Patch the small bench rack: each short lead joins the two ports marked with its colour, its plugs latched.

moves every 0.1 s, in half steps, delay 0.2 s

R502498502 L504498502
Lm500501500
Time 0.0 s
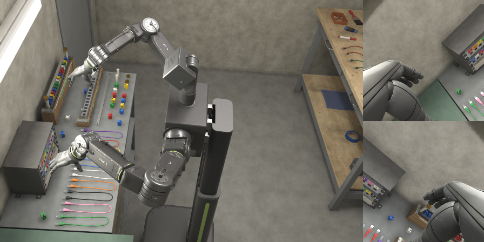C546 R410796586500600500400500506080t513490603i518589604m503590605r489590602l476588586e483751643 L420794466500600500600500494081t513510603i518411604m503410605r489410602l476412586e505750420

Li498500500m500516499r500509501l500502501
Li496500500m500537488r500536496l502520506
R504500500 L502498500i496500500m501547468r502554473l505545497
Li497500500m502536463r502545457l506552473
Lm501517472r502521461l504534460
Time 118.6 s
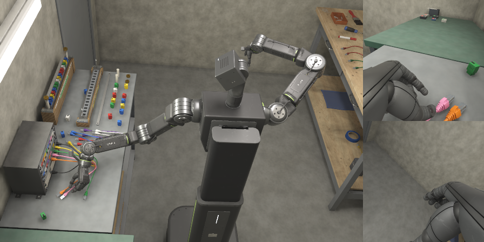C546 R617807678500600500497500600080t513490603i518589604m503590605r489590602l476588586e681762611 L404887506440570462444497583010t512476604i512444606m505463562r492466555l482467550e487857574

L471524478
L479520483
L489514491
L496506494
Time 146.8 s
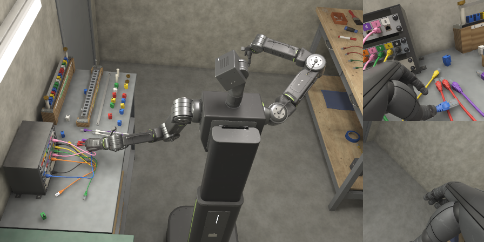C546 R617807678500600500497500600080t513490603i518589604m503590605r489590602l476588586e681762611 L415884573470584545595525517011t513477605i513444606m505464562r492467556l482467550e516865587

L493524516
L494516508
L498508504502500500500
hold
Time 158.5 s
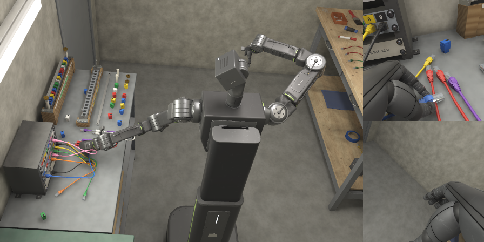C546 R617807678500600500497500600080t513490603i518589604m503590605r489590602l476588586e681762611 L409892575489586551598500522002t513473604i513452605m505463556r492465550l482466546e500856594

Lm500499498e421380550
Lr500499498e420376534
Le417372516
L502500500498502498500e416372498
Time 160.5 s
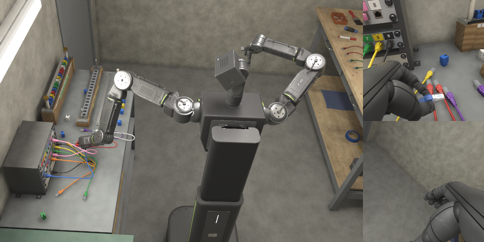C546 R617807678500600500497500600080t513490603i518589604m503590605r489590602l476588586e681762611 L409879576488582556598500522002t513472604i514451606m505462553r492464547l481465542e462789593

L491392472518474505500e521434509
L486410465512466501500e523442511
L482434461506460500500e523456515
L480454461502458500500e519466511
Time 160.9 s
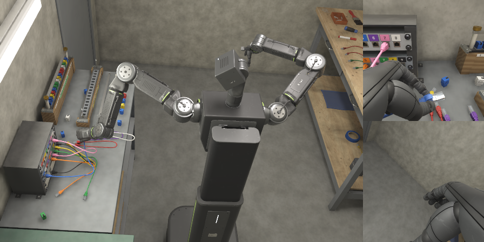C546 R617807678500600500497500600080t513490603i518589604m503590605r489590602l476588586e681762611 L407861573481575563595499530002t514471604i514451606m505462553r492464547l481465542e464779595

L480468461500456498500e517476511
L480474459500456498500
L478476457500454498500
L478478457500452498500
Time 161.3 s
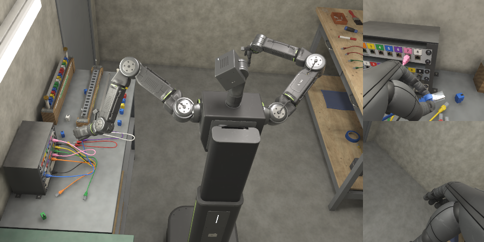C546 R617807678500600500497500600080t513490603i518589604m503590605r489590602l476588586e681762611 L404854568469574559588498548002t514471604i514451606m505462553r492464547l481465542e467773596

L476478455500450498500
L478478455500450498500
L478478457500452498500
L478480459500454498500t503480492i504524488
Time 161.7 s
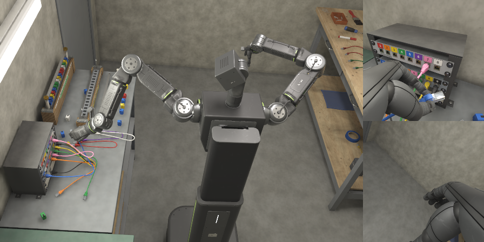C546 R617807678500600500497500600080t513490603i518589604m503590605r489590602l476588586e681762611 L399851560454575548570497571002t514471604i514451606m505462553r492464547l481465542e469770598

L478482461500456498500
L480488461500456498500
L480492461500458498500t501480492i504523489
L480500461500458496500
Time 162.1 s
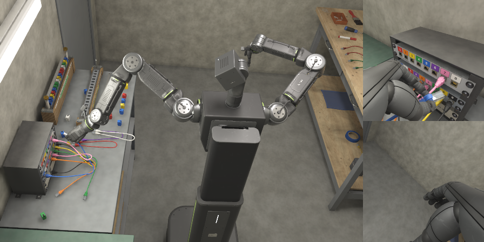C546 R617807678500600500497500600080t513490603i518589604m503590605r489590602l476588586e681762611 L395848554446575537553496585002t515471604i513451606m505462553r492464547l481465542e471768598

L478506461498458496500
L478514463498456496500
L478518463498456498500
L480522463500458498500
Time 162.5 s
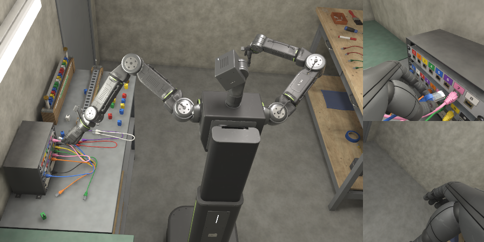C546 R617807678500600500497500600080t513490603i518589604m503590605r489590602l476588586e681762611 L391848547440577522529495596002t515471604i515451606m505462553r492464547l481465542e469768597

L480522465500462498500
L482520469500466498500
L487516475500472498500
L491512480500480500500
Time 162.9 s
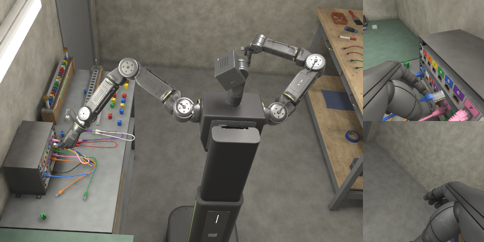C546 R617807678500600500497500600080t513490603i518589604m503590605r489590602l476588586e681762611 L387852541437578508506495600002t515471604i515451606m505462553r492464547l481465542e466773595

hold
hold
hold
hold
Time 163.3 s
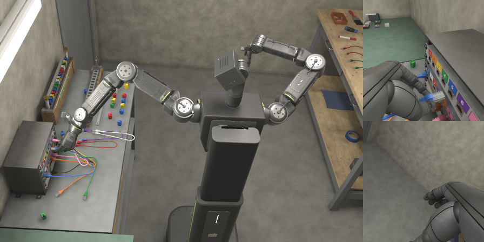C546 R617807678500600500497500600080t513490603i518589604m503590605r489590602l476588586e681762611 L385854538437578501495495600002t515471604i515451606m505462553r492464547l481465542e464777593

L498500498498504500500
L494502498498506500500t500483494i502521491
L490502499498506500500t500485495i502519492
L490500499498504500500t500486495i501518492
Lt501487495i501516493
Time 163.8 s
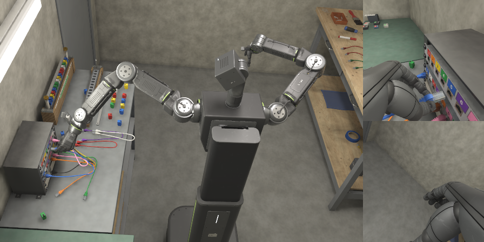C546 R617807678500600500497500600080t513490603i518589604m503590605r489590602l476588586e681762611 L385855538437578501497496600002t514472604i515451606m505462553r492464547l481465542e464778593

Lt502487496
Lt506488496i494514493
Lt507488496i499514494
Lt506487496i501512495
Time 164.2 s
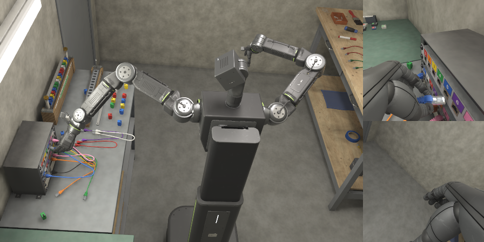C546 R617807678500600500497500600080t513490603i518589604m503590605r489590602l476588586e681762611 L383855538437578501498497600003t511473604i515452606m505462553r492464547l481465542e463778593

hold
Lt501487496i502511496
hold
Lt499488496
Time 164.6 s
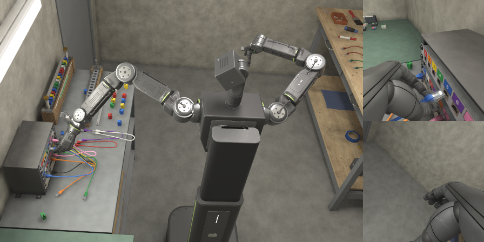C546 R617807678500600500497500600080t513490603i518589604m503590605r489590602l476588586e681762611 L383855538437578501498497600004t516473604i514452605m505462553r492464547l481465542e463778593

L504498498
hold
hold
hold
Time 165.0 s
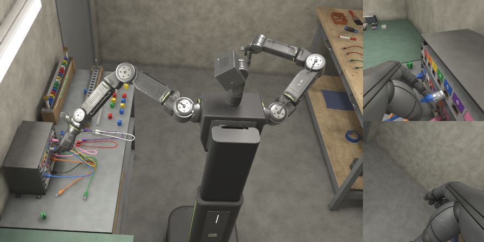C546 R617807678500600500497500600080t513490603i518589604m503590605r489590602l476588586e681762611 L383855538437578501498497600003t515473604i514452606m505462553r492464547l481465542e463778593

hold
hold
hold
hold
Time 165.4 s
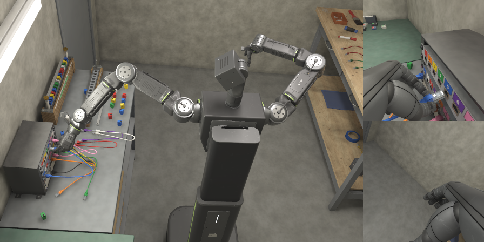C546 R617807678500600500497500600080t513490603i518589604m503590605r489590602l476588586e681762611 L383855538437578501498497600003t515473604i514452606m505462553r492464547l481465542e463778593

L502500498500504500500
L500500496498510500500
L498502496498512500500
L496500496
L494500496500506500500
L494498498
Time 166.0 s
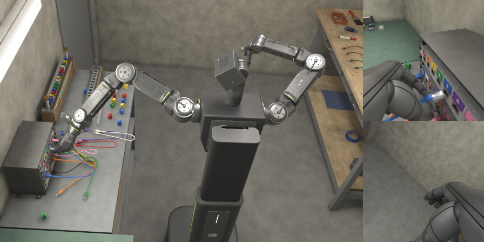C546 R617807678500600500497500600080t513490603i518589604m503590605r489590602l476588586e681762611 L383855538437578503502498600003t515473604i514452606m505462553r492464547l481465542e463779593

L492496498
L492494498
L492492498
L492492498502500502500
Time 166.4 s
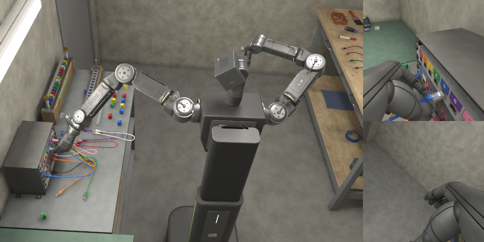C546 R617807678500600500497500600080t513490603i518589604m503590605r489590602l476588586e681762611 L382855538438578505505498600003t515473604i514452606m505462553r492464547l481465542e463779592

L492492496
L490494497
L490496497t500488497i502513495
L490496499
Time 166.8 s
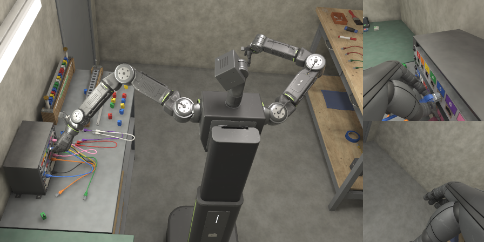C546 R617807678500600500497500600080t513490603i518589604m503590605r489590602l476588586e681762611 L380855538437578505505497600003t515473604i514452606m505462553r492464547l481465542e462778591

hold
L502498500
L506498500
L508498500
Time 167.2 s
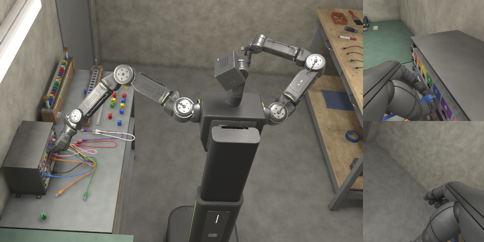C546 R617807678500600500497500600080t513490603i518589604m503590605r489590602l476588586e681762611 L379854538437578505504497600003t514473605i514452606m505462553r492464547l481465542e462778589

hold
hold
hold
L508492498t499493498i500509497
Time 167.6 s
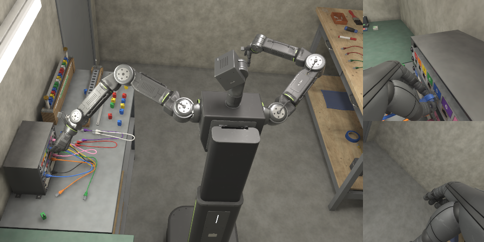C546 R617807678500600500497500600080t513490603i518589604m503590605r489590602l476588586e681762611 L379854538437578505505497600003t515472605i514451606m505462553r492464547l481465542e462778590

L514486497t500498499i500502499
L522478497t500501500i500499500
L532470498i501500500
L541470510t500501500i501500500
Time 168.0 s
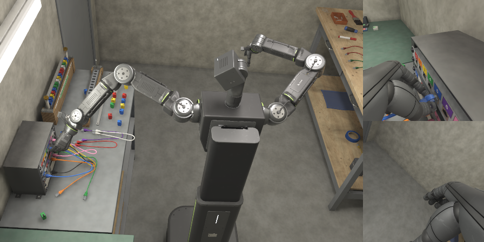C546 R617807678500600500497500600080t513490603i518589604m503590605r489590602l476588586e681762611 L379854538437578505505497600004t515473605i514450606m505462553r492464547l481465542e462778590

L547476524500498502500t499504500i499495500m500501502r500501502l500501502
L556486543498496502500i499494500m500501503r500501503
L567490559498496502500t499503500m500500505r500503504l501502505
L578492574498496504500t499501500m500502504r500501505l501501503
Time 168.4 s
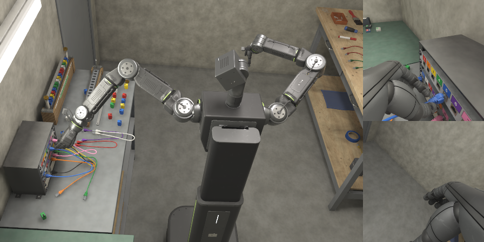C546 R617807678500600500497500600080t513490603i518589604m503590605r489590602l476588586e681762611 L386849540437577505504497600007t514475605i514448606m505463554r492465548l481465543e465773594

L586492582498496504500m500500506
L590494581496496504500t499500500i499500499r500500503l500500501
L586494578496496504500l500500501
L578496570r500500502l500500501
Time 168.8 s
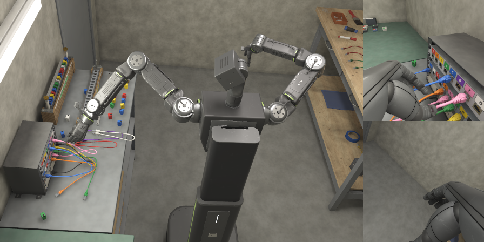C546 R617808678500600500497500600080t513490603i518589604m503590605r489590602l476588586e681762611 L397848552435576503502498600010t513477605i513444606m505464560r492466553l482467547e476773607

L563496559498496502500l500500501
L542498538l500500501
L523500519l500500501
Ll500500501
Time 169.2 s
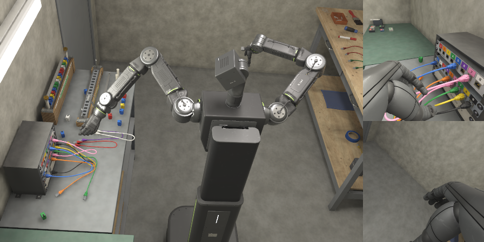C546 R617808678500600500497500600080t513490603i518589604m503590605r489590602l476588586e681762611 L409847563433574500500500600011t513477605i513444605m505463562r492466555l482467548e489774619

hold
Ll501500501
hold
hold
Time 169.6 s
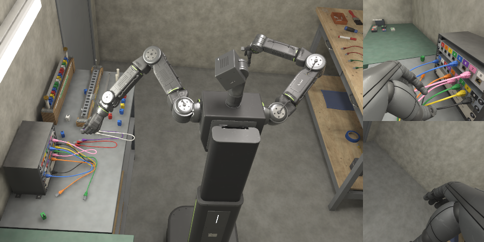C546 R617807678500600500497500600080t513490603i518589604m503590605r489590602l476588586e681762611 L411848565433575500500500600011t513477605i513444605m505463562r492466555l482467549e493774621

hold
L500496498500502502500
L492488496498506506500
L476476497493512514500
L458464504489524525500
L447456517488536531500e522580529
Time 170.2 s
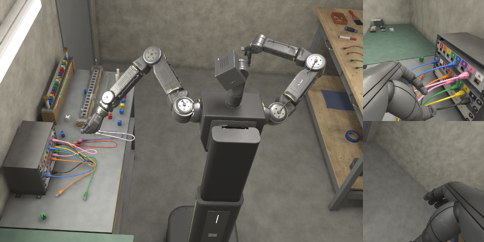C546 R617807678500600500497500600080t513490603i518589604m503590605r489590602l476588586e681762611 L410847565432573500501501600011t513477605i513444605m505463562r492466555l482467550e493774621

L446458533489546529500e534606534
Re498504502 L457476550493554516500e540630530
L477502553500548498500e541648522
L496520542507532486500e541652510
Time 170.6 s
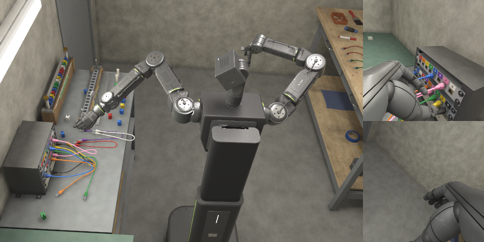C546 R617808678500600500497500600080t513490603i518589604m503590605r489590602l476588586e681762611 L401840568423562510520509598011t513477605i513444605m505463562r492466555l482467550e496784625

L513532519513510477500e534644496
L528534495513488475500e529634484
L539532474511470475500e527622477
L546526460505458480500e524610471
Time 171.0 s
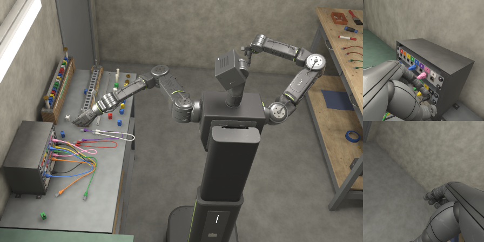C546 R617808678500600500497500600080t513490603i518589604m503590605r489590602l476588586e681762611 L400843575430567525537504593011t513477605i513444605m505463562r492466555l482467550e501807627

L548520453501450484500e520596467
L544510454497452490500e516578469
L538504460496458496500e513560473
L526500471494470500500e509538481
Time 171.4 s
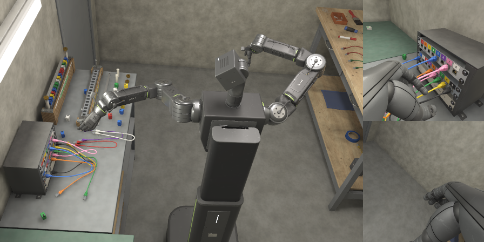C546 R617807678500600500497500600080t513490603i518589604m503590605r489590602l476588586e681762611 L406847571434573515520498598011t513477605i513444605m505463562r492466555l482467550e505825623

Le505520490
hold
L502498496500498500500
hold
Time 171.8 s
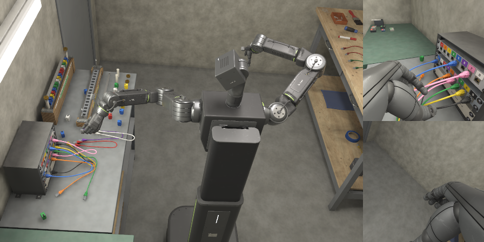C546 R617807678500600500497500600080t513490603i518589604m503590605r489590602l476588586e681762611 L411847565433574500500501600011t513477605i513444605m505463562r492466555l482467550e507833620

hold
hold
L507512510
L513528523500502500500
L520546541500504500500
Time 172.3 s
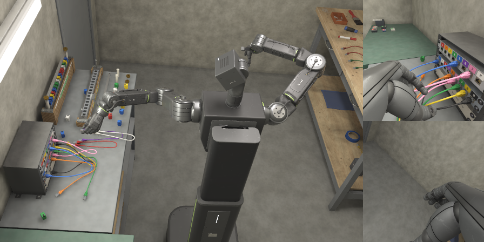C546 R617807678500600500497500600080t513490603i518589604m503590605r489590602l476588586e681762611 L411847565433574499500500600011t513477605i513444605m505463562r492466555l482467550e507833619

L525558553
L531572564500506500500
L534580572502506502500
L536588578502506502500
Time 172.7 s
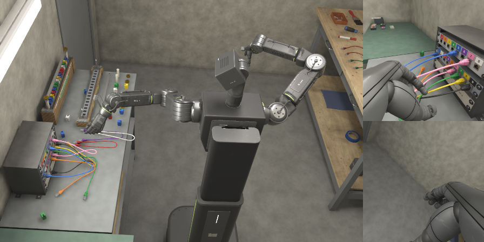C546 R617807678500600500497500600080t513490603i518589604m503590605r489590602l476588586e681762611 L414855571433574500501501600011t513477605i513444605m505463562r492466555l482467550e513835620

L538590580502506502500
L538590582500506500500
L538588580500508500500
L534582574
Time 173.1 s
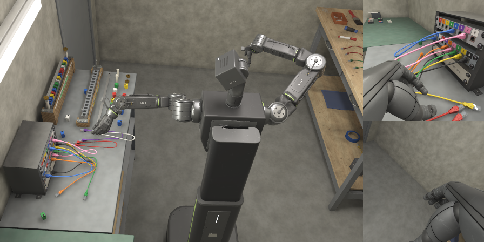C546 R617807678500600500497500600080t513490603i518589604m503590605r489590602l476588586e681762611 L419868584432574503504500600011t513477605i513444605m505463562r492466555l482467550e523840618

L531574564502506500500
L525560555
L520546541502504500500
L513528527
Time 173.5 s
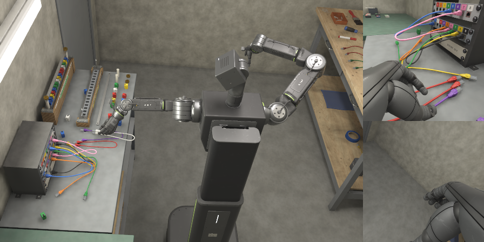C546 R618807678500600500497500600080t513490603i518589604m503590605r489590602l476588586e681762611 L425881596432573505507500600011t513477605i513444605m505463562r492466555l482467550e531844615

hold
hold
hold
L500500498
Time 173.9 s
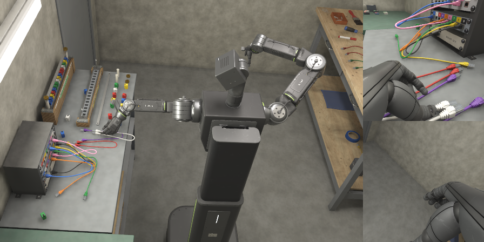C546 R618807678500600500497500600080t513490603i518589604m503590605r489590602l476588586e681762611 L427886601432573506509500600011t513477605i513444605m505463562r492466555l482467550e533846614

hold
hold
hold
hold
L498500496
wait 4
L498500498494500500500
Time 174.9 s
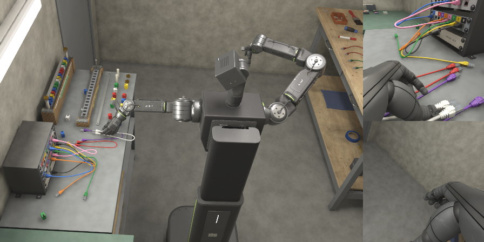C546 R617807678500600500497500600080t513490603i518589604m503590605r489590602l476588586e681762611 L427886600432573506509500600011t513477605i513444605m505463562r492466555l482467550e533846614

L496502498488500499500
L492504498478498497500
L490504501472498495500
L490506501466498494500
L490506499464498494500
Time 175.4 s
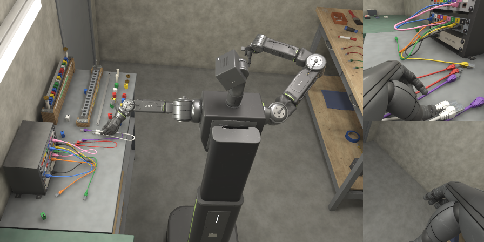C546 R618807678500600500497500600080t513490603i518589604m503590605r489590602l476588586e681762611 L426887600433574502509505599011t513477605i513444605m505463562r492466555l482467550e532847613

L490506501466498496500e467522480
L492508498470498496500e469522476
L494514498478498497500e473522475
L496520496486498499500e477520475
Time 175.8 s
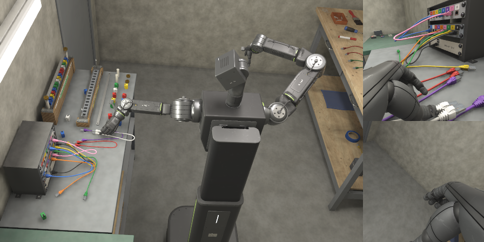C546 R617808678500600500497500600080t513490603i518589604m503590605r489590602l476588586e681762611 L424888600435575487508524597011t513477605i513444605m505463562r492466555l482467550e527849611

L497520490e485520477
L499514484496500500500e493520478
L499504476e499518480
L499496474e503516482
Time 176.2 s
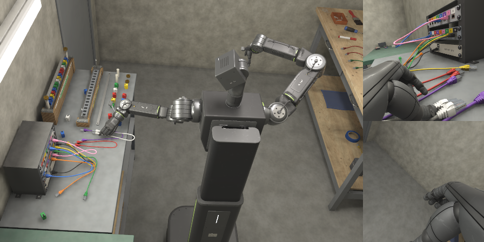C546 R617807678500600500497500600080t513490603i518589604m503590605r489590602l476588586e681762611 L424891600436574478507533594011t513477604i513444605m505463562r492466555l482467550e523853607

L501484482502500500500e505510486
L501476490506498500500e506506492
L504476498512498503500e508506492
L506482500518496505500e507510488
